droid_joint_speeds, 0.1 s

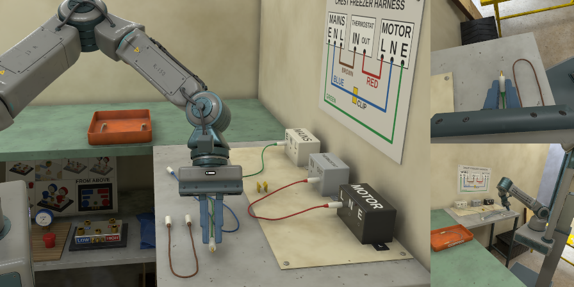R joints -43 61 -72 116 33 44 70, 464 -179 39, -19 -52 -83, -93 36 -1, 10. Torso joints 498. Camera 206 -810 444, 36 87 -33, 92 -39 0

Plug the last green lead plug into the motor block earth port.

[-0.13, -0.35, -0.08, 0.11, -0.20, -0.31, -0.51, 1.00, 0.000]
